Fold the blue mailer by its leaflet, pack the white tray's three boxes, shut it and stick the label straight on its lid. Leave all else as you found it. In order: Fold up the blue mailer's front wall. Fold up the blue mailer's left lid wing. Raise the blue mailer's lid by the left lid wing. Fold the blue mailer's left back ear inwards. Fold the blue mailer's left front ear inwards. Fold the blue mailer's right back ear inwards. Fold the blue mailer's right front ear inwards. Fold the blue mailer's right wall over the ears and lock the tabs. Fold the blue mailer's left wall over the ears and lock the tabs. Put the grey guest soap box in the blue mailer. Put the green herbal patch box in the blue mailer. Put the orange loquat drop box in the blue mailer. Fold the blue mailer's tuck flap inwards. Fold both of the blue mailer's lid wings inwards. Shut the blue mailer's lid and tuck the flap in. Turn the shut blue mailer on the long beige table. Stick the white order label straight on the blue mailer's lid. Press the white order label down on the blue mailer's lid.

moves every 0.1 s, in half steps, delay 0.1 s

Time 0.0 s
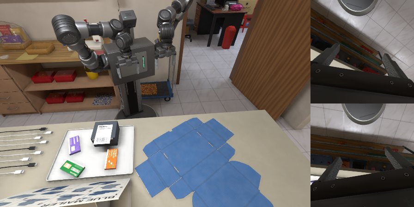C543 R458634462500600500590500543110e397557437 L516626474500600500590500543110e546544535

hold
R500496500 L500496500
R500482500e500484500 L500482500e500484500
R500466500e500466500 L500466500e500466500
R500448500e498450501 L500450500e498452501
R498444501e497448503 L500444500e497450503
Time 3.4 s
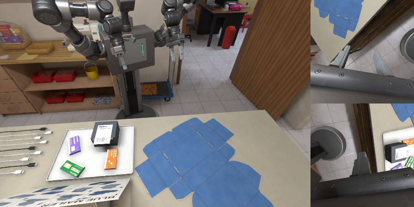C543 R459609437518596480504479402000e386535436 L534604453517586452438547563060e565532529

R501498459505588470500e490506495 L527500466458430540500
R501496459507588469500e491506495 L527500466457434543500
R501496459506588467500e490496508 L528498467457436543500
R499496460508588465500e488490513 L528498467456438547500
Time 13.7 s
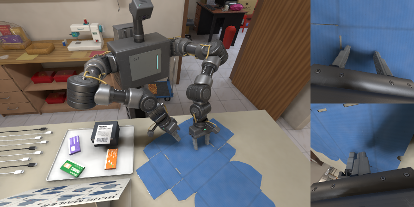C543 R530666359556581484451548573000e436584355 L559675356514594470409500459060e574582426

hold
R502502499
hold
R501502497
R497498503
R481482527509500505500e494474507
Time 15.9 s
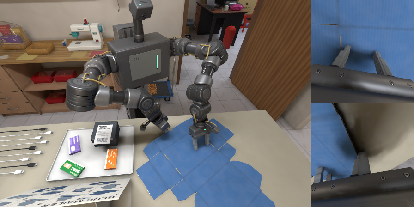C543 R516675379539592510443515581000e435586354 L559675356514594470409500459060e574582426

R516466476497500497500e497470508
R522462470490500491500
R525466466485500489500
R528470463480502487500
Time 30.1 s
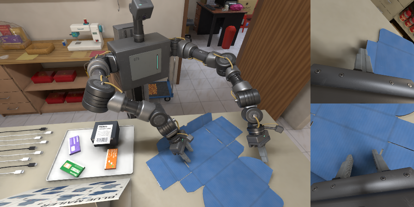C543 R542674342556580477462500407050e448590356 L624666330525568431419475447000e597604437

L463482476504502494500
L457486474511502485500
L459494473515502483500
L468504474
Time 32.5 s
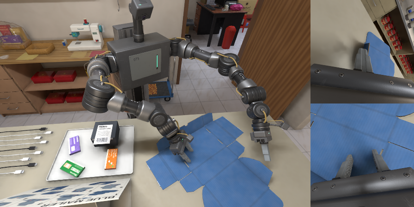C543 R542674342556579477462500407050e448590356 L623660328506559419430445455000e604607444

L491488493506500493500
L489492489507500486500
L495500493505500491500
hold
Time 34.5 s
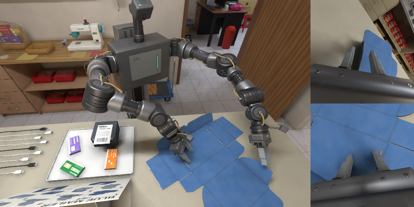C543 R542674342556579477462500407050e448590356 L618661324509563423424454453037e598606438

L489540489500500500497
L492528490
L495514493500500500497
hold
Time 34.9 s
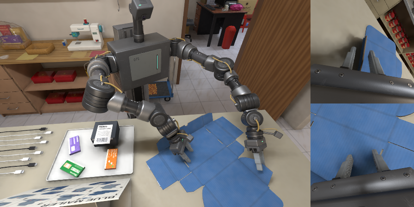C543 R542674342556579477462500407050e448590356 L615668322510563423424455453033e595610435

L502504499500500500497
hold
L502504499500500500497
hold
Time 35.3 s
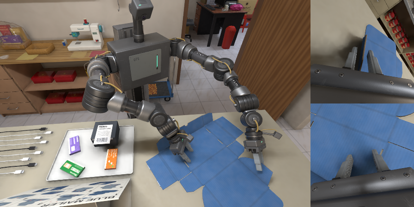C543 R542674342556579477462500407050e448590356 L615668322510563423424455453027e595610435

L503504497503500501497
hold
L501502497500500500497
hold
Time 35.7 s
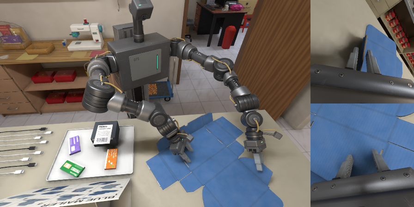C543 R542674342556579477462500407050e448590356 L615668322510563423424455453021e594610435

L502504499500500500497
hold
L500504496500500500497
hold
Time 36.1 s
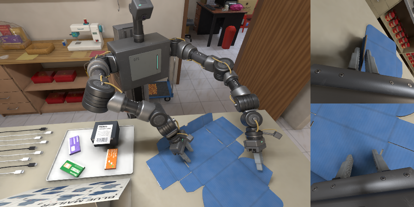C543 R542674342556579477462500407050e448590356 L615668322510563423424455453015e595610435

L501504497500500500497
hold
L504502499500500500497
L504502499
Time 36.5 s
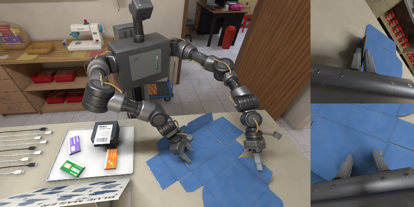C543 R542674342556579477462500407050e448590356 L615668322510563423424455453008e595610435

L502500499
L499482503494504496500
L495460510488508492500
L485432523479514485500
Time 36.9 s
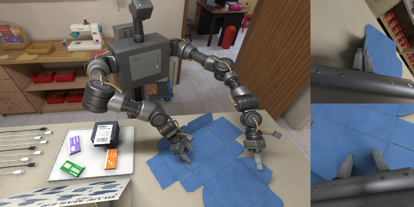C543 R542674342556579477462500407050e448590356 L615667322511562422424455454003e596610437

L477412539472518479500
L466404556467520472500
L455406571466522468500
L444418587466520464500e563468593
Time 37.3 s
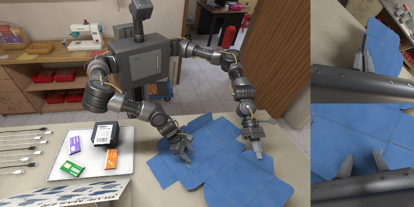C543 R542674342556579478463500407050e448590356 L611652329511546412414460469003e610603451

L437434596467520461500e554476593
L434456599469516460500
L438476593475514463500
L458492562484508476500
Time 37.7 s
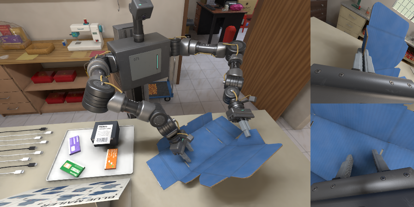C543 R543674342557579478463500407050e448590356 L600638347510522403403480485003e621599468

L478500526491506488500
L493502503
L499506492501504502500
L520510458513502516500
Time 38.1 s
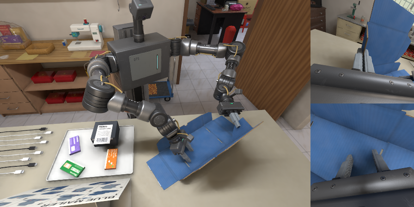C543 R543674342557579478463500407050e448590356 L595636356510513401401490489003e623602474

L543520418525498531500
L558534396533492539500e462476427
L559550393533488541500e452488418
L554564408531484540500
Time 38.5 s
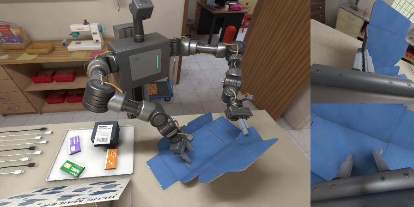C543 R543674342556579477462500407050e448590356 L602639344508526404404476485003e620599467

L543566425528484532527
L527548453519488521500
L511526479508494510500
hold
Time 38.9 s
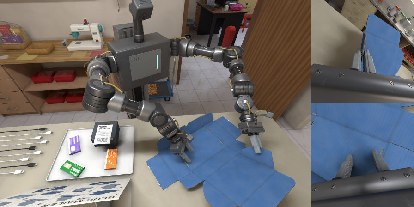C543 R542674342556579477462500407050e448590356 L610649330509544411412461472014e611601452

hold
hold
L502502499
L506488509
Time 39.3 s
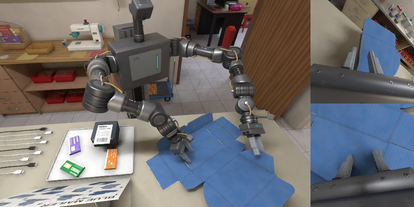C543 R542674342556579477462500407050e448590356 L610650330509545411413460471030e611601452

L512470519
L515458528501500502500
L519460531502502499497
L535478535506516489500
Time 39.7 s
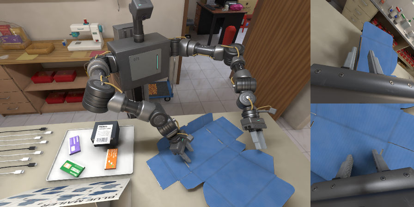C543 R542674342556579477462500407050e448590356 L612644334509545411413460471030e613598456

L553500537509534475500
L564528531511550463497
L558550516512558459500
L543570500513562456497
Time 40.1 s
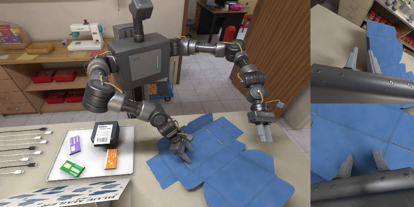C543 R543674342556579477462500407050e448590356 L621644341497549413403477491024e617595462

L530574490512558459500
L515552490506538472497
hold
L501504497501502497497
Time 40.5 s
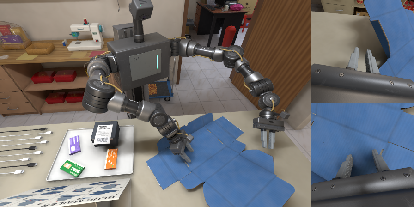C543 R543674342556579477462500407050e448590356 L626656340482557420402500522018e613601454

hold
L501502497500500500497
hold
L501504497500500500497
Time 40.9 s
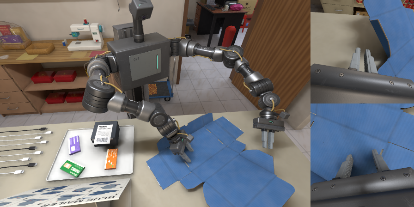C543 R543674342556579477462500407050e448590356 L626655340482557420402500522012e612601454

hold
L501504497500500500497
hold
R499518498501498502516
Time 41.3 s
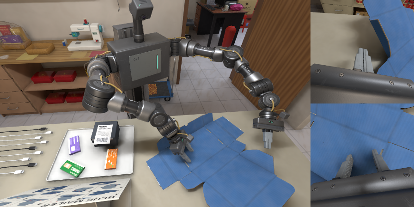C543 R543674342556579477462500407050e448590356 L626656340482557420402500522000e612601454

R499504498
R497488499
R483468494501492504500
R461450488500484506500
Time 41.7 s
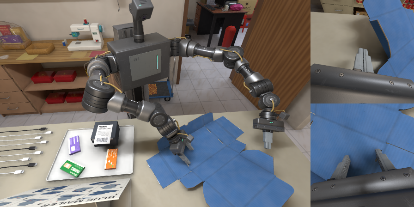C543 R542673342556580478463500407066e448589356 L627656340482557420402500522000e612601454

R430460480501478508500e431460495
R413480476503478507500e422474492 L497498499
R405498471503478507500e415484493 L496524484502496499500
R406502468502476506500 L492552469503492501500
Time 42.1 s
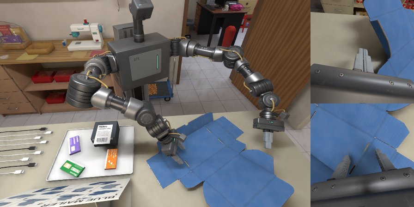C543 R529667338555583486476499403066e437583355 L627656340482557420402500522000e612601454

R407506470502476506500e418508494 L483570457501490502500
R411512475503478507500e424520493 L475564454500488500500
R433526483500482506500 L457548452499488498500
R463540493502484506500 L443530454499488498500
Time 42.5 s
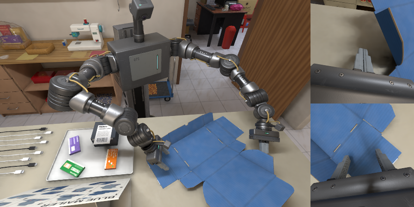C543 R512668332553585495491500400066e421584354 L623668332487558419401499515000e607609446

R487542499 L441514459
R500530500501496502500 L450508466500496500500
R504520500 L457500472
R504518500 L456498476
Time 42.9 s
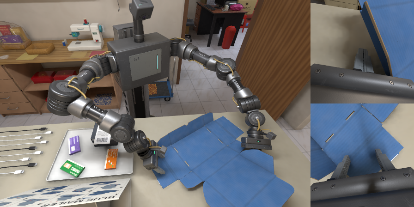C543 R509674332551586498496500400066e419588353 L613671324491557419401500511000e600612440

R504520500 L467480487
L473460498
L472436511501512502500
L470426523500524500500
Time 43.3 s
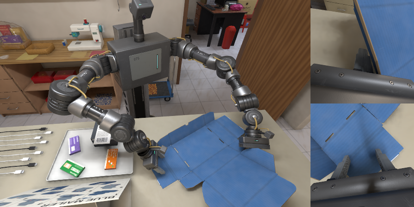C543 R509674332551586498496500400066e419588353 L608665323492557418401500510000e599609439

L469422536500534500500e532434537
L469428547500538500500e530434538
L468438556503538501500e530442544
L465448563503538501500
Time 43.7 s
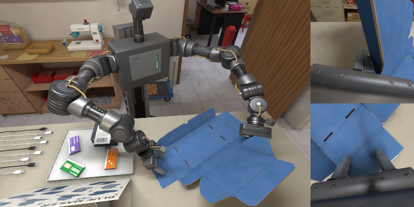C543 R509674332552586498496500400066e419588353 L602650330474557422405500531000e605597445

L461460569501540502500
L458472573500544500500
L458484573500548500500
L454494570502552499500
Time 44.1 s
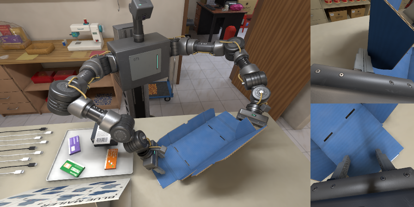C543 R509674332552586498497500400066e419588353 L594643344455557431417501555000e611589454

L454504570503552501500
L454514570501552502500
L457526566501542502500
L460536563501528502500
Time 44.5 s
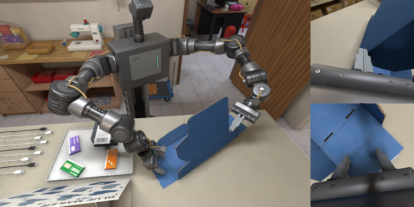C543 R509674332552586499497500400066e419588353 L585643358435557450440501580000e613587458

L466536554501514502500
L469536547
L476530533
L483524522e514512518
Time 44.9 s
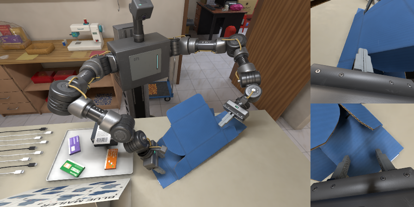C543 R509674332552586499498500400065e419588353 L579650369430557456447501585000e616588463

L487518510
L488510503
hold
hold
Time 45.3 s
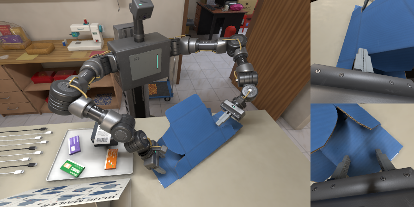C543 R509674332552586498497500400066e420588353 L578652372430557456447500585000e618589466

hold
hold
hold
hold
hold
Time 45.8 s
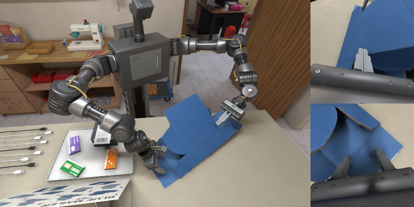C543 R509674332552585498497500400066e419588353 L578652372430557457447500585000e618589466

hold
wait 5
L494502490
L504488473
L517468450
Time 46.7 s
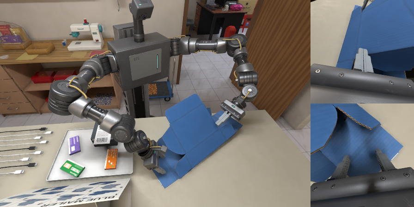C543 R509674332552585498497500400066e419589353 L578652372430557457447500585000e618589466

L531460425500490500500
L540464411500478500500
L548480404500460500500
L556492403500446500500
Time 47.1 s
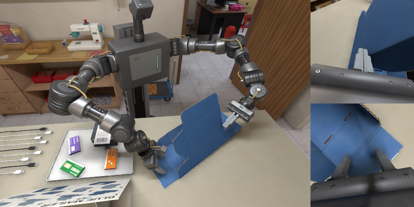C543 R509674332552585498497500400066e419589353 L583645362433558454443500582000e614589460

L556508407500438500500
L555520416500438500500
L573526461504446499500
L594524515509458494500
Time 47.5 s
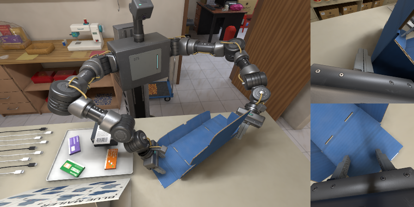C543 R509674332552585498497500400066e419589353 L593646345453558433418499557000e612591455

L613526557512466493500
L613530569514470492500
L593556567515472494500
L563582557515472494500
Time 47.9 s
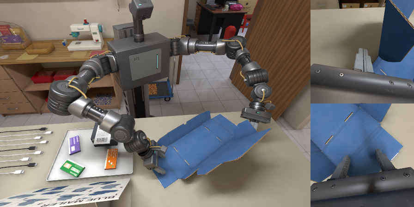C543 R509674332552585498497500400066e419589353 L612650353472564428407500536000e617590464

L534576538511480496500
L515542516506490498500
L504510500
hold
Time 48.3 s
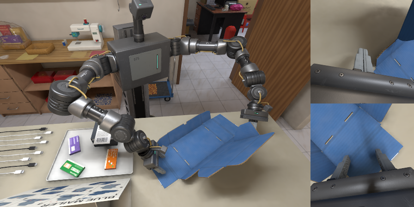C543 R509674332552585498497500400066e419589353 L620662361484569430403500523000e620593469

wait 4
L500502496
hold
hold
hold
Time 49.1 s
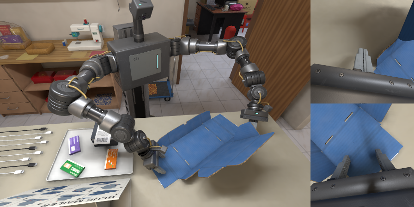C543 R509674332552585498497500400066e419589353 L620662361484569430403500523000e620593469

L479536506500496500500
L458562519500492500500
L448550531
L454504535500496500500
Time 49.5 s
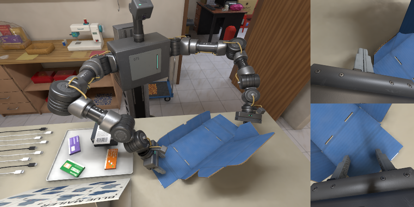C543 R509674332552585498497500400066e419589353 L615669363486569429402500520000e621596470

L449474533
L436472528
L410488516
L388504505
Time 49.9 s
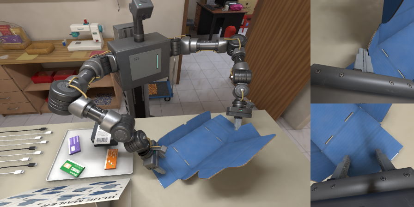C543 R509674332552585498496500400066e419589352 L605665370487569429402501518000e623593476

L394512488
L418506472
L441506461
L457506461
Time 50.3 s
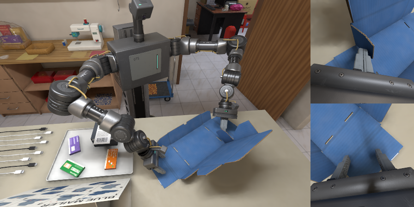C543 R509674332552585498496500400066e419589353 L587666368487569429402500519000e621592470

L471508464
hold
L513502521498506501500
L533494568496514501500e541498581
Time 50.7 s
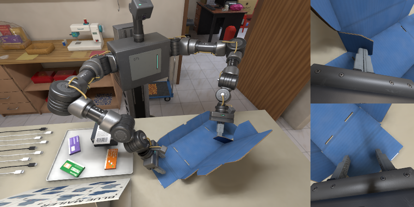C543 R509674332552585498496500400066e419589353 L582667363486569429402500519000e617593463

L551490602495518504500e553498619
L552488609495518504500
L547490608495518504500
L536494608494518502500
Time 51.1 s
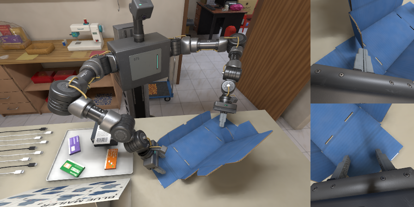C543 R509674332552585498496500400066e419589353 L590665382478567429404500529000e625593482

L508506608494518502500
L478518608494518502500e515542610
L447530600494520502500e509546593
L435532586494518502500e503540568
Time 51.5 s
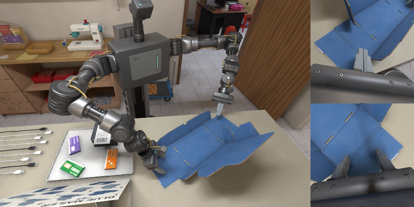C543 R509674332552585498496500400066e419589353 L590666403469563429408500540000e630598505

L431524538497512503500e501522513
L442510489e501502463
L467506459
L495502455
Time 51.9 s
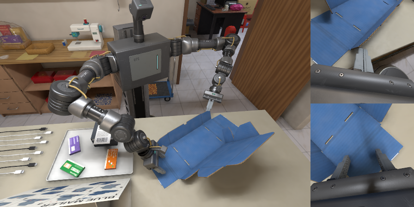C543 R509674332552585498496500400066e419589353 L578669408463561430411500546000e630603510

L515504451
L518500443
L508490432
L492480426
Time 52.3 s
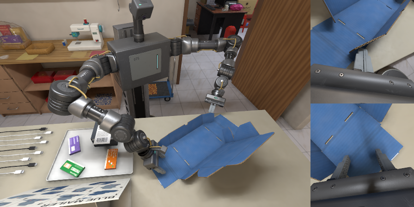C543 R509674332552585498496500400066e419589353 L580669399463561430412500547000e630602501

L472478429
L456486438
L449496453e484488438
L450504466
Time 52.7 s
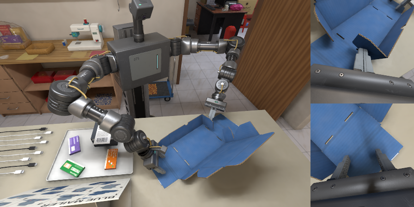C543 R509674332552585498496500400066e419589353 L574666387463561430412500547000e628600488

L458508482
L475508491500500500540
L524494501500500500540
L576480507500500500540
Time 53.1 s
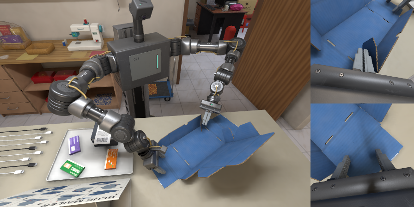C543 R509674332552585498496500400066e419589353 L567666384463561430411500547010e625599480

L610472511500500500540
L612476512502500499535
L587498513513498495500e504478526
L557524514523494489500e495472493
